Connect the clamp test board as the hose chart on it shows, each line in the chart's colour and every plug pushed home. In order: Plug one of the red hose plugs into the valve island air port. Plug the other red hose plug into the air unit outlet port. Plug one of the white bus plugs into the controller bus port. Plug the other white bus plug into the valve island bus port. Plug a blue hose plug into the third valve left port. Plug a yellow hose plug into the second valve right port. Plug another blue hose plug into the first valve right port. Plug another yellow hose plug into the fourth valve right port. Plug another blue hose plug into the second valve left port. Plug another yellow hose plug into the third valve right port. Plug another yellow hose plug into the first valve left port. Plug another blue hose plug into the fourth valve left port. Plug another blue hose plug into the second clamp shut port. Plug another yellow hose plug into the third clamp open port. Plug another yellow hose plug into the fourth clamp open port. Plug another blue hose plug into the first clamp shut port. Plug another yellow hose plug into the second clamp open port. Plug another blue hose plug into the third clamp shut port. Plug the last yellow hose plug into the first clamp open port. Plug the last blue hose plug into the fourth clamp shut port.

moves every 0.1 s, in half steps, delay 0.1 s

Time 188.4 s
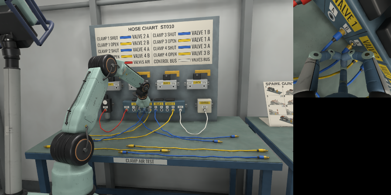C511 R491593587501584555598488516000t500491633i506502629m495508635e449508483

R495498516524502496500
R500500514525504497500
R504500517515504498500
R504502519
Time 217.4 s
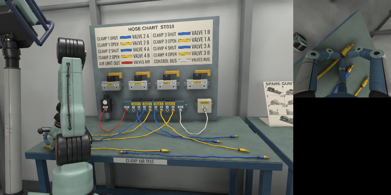C511 R365615508452587512481476595014t500487632i520511631m493505633e424491456

R503460499i497498499m504497497
R508450498
R511450497
R507468500t500503499m504496497
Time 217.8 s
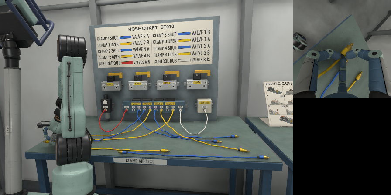C511 R366605507452587513481475595010t500488632i516509630m494505632e428490449

R502490501
Ri499500500
hold
hold
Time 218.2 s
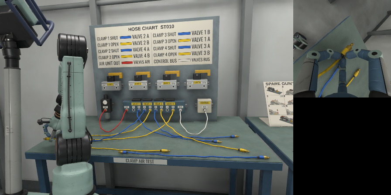C511 R366603507452587513481475595010t500488632i516509630m494505633e429489445

R512494515499508502500
R525486532498516503500
R537476551499526506500
R545472564497534508500
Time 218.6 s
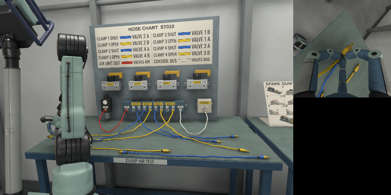C511 R370601512451586516489476596009t500488632i516509630m494505633e430489445

R549470568497536508500
R551470569499536509500
R554472569499538509500
R556474565497538508500
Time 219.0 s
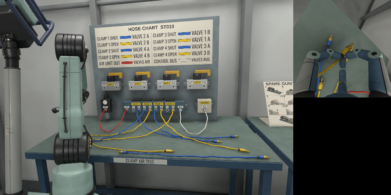C511 R381594527451583528517478596009t500488632i516509630m494505633e429489444

R557476564497536508500
R561478564497536508500
R562482562497538508500
R566484560499538509500
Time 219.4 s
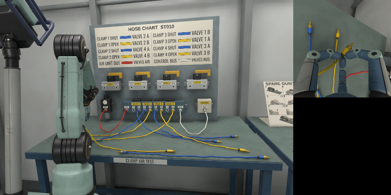C511 R395589542455580539545482588009t500488632i516509630m494505633e429489445

R568486557500538507500
R571488556499538506500
R572490554497538508500
R573492553497536508500
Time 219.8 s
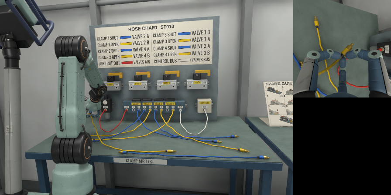C511 R411586554463578550569487572009t500488632i516509630m494505633e428490449

R574494551499536509500
R575496549499538509500
R576498545499538506500
R580502543499536506500
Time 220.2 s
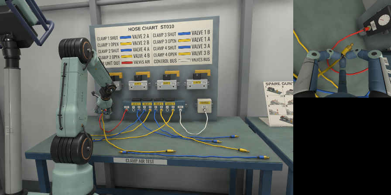C511 R428584565472577557586494550009t500488632i516509630m494505633e430491456

R583508537497538508500
R582514530497536508500
R586516525499532506500
R589518523499528506500
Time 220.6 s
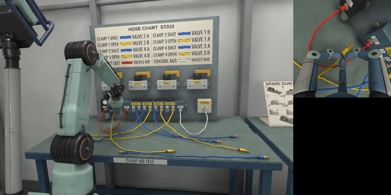C511 R446586573484577562597500525009t500488632i516509630m494505633e433494462

R591522524501518503500
R588522525500508500500
R564518526
R536514529
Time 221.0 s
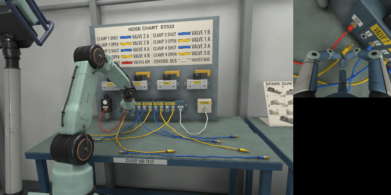C511 R466591578489577563599503514009t500488632i516509630m494505633e439498470

R516512531
R507510530
R502506523
R501502517
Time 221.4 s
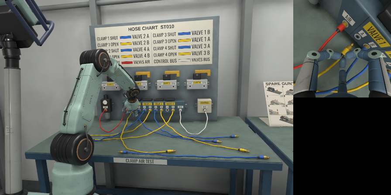C511 R470593584489577563599503514009t500488632i516509630m494505633e443502477

R501500510
hold
hold
hold
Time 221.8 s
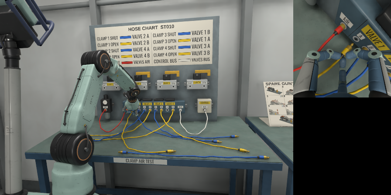C511 R470593586489577563599503514009t500488632i516509630m494505633e443503478

hold
R499502502
R500502507
R501500510
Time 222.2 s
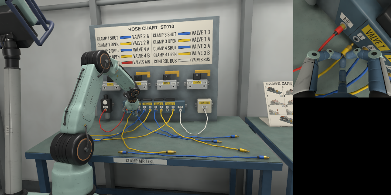C511 R470594586489577563599503514009t500488632i515509630m494505633e443503478

R501500510497500501500
R500500512
R500500512
R501498513500498500500
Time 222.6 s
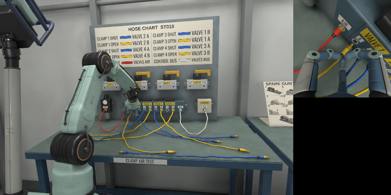C511 R470594588489578562599503514009t500488632i515509630m494505633e444505480

R503498511
R503500511
R501496510
R501494510503502499500
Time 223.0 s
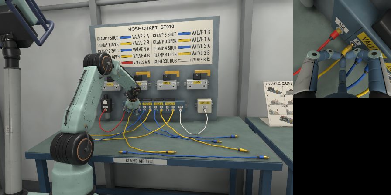C511 R470593591488578562599503515009t500488632i515509630m494505633e444506482

R500496512513504499500
R501500513518506497500
R503502514513506499500
R504502517
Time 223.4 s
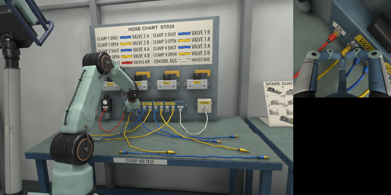C511 R470593592491573568599501512010t500488632i515509630m493505633e444505481

R504504517t500504498i499499500m506496496
R504506517m507496496
Rt500506498i498499499
R501500517i498499499m508496495
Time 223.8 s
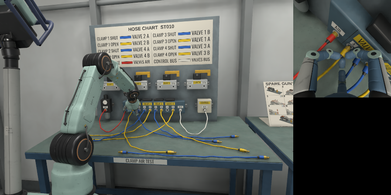C511 R471593593492572569599501511009t500487631i515508630m492504632e444506482

R501496517t500507498i497498499m509495495
R503498518
R503504518t500508497i497498498m510494493
R504504519
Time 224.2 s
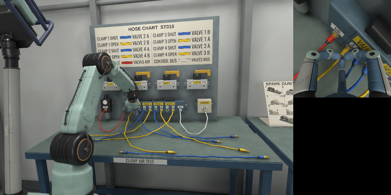C511 R471592593492572569599501511007t500488631i512507629m492504632e444506482

R504504524t500508496i497499498m512493492
R503506525
R503504525t500509496i498499499m513492491
R504504531
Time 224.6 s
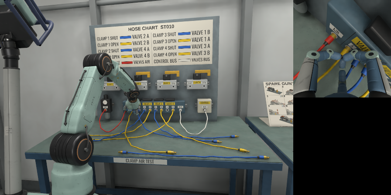C511 R471593594492572569599501511005t500488631i509506627m493505632e444506483

R501504506500500500500t500510496i498498499m514491490
hold
hold
hold
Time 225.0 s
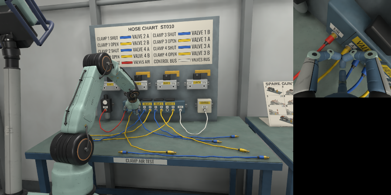C511 R471593594492572569599501511003t500489631i508504626m493506632e444506482

Rt500510495i498499499m514490489
hold
R500504507501500498500
R501502503
R501502498
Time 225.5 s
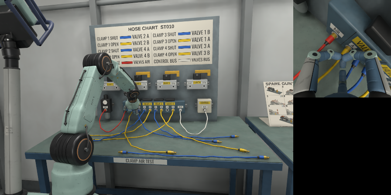C511 R471593594492572569599500511002t500490631i508504626m493506633e444506482

R500502496t500510494i497499499m515489488
R500502493
hold
Rt500511493i496499498m515488487
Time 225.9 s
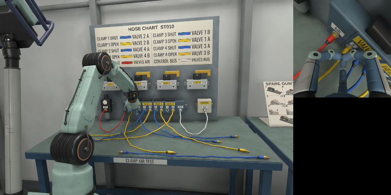C511 R471593593492572569599500511002t500491632i508504627m495507633e444505481

hold
hold
hold
Rt500511492i495498497m516487486
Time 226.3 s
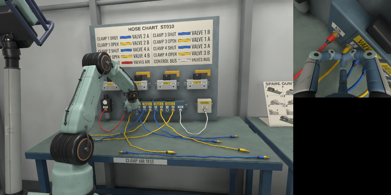C511 R470593593492572569599500511001t500492633i508503627m495507634e444505481

Rt500509493i496499498m513489488
R502502501t500501497i501502502m503495494
R501502498t500493499i506505504m493501497
R500500496t500491500i507506505m490503499
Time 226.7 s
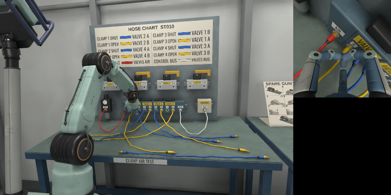C511 R471593593492572569599500511002t500491632i509504628m495507633e444505481

R499500490t500490501m488503500
R499498487i505503503m488503501
R499492487i504502501m490503500
R498484485i502501500m493502500
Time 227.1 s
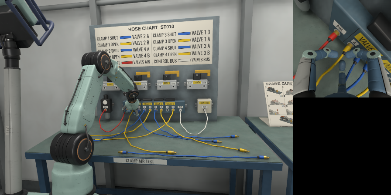C511 R470592591492572569599500511022t500480633i516509633m483509632e443504480

R495468474
R494456464m500500501
R495458459500496500500m504499501
R495464459500492500500
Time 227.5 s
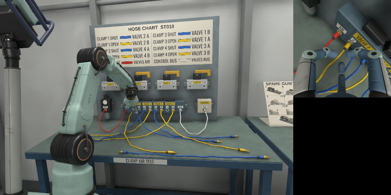C511 R469585585492572569599500512026t500480633i517510633m478511632e441500474

R496464450500484496500
R497464437500474493500
R500472429501466491500
R503488427499462490500
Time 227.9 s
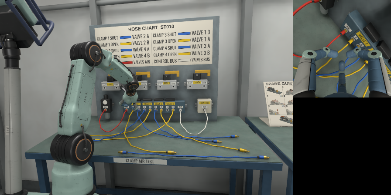C511 R468577572485572568596496526024t500480633i517510633m482510633e438495464

R507502429499462490500
R509508428501464491500
R511512426501464491500
R509514428499464490500
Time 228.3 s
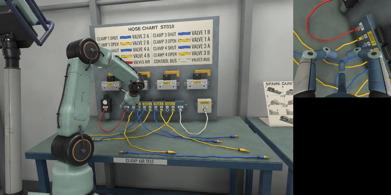C511 R468577556472573563585489551024t500480633i517510633m482510633e436493458

R511514429499462490500
R511514429499462490500
R511516426499462490500
R509516428499464490500
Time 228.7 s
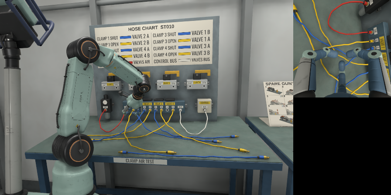C511 R470580540461575554567482572024t500480633i517510633m482510633e437492456

R511514429499464490500
R511514426499462490500
R511514426499462490500
R509514428499464490500
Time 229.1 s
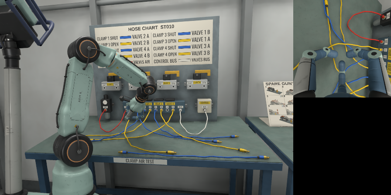C511 R471583523454578543544478587024t500480633i517510633m482510633e437492455

R509514428499462490500
R508514430498462492500
R509514428499464490500
R511514426499464490500
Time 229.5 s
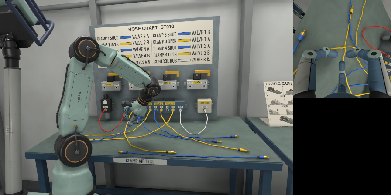C511 R473586507449581530517475595024t500480633i517510633m482510633e438492454

R509514428499462490500
R508516430499462490500
R507520429499464490500
R507528429499466490500
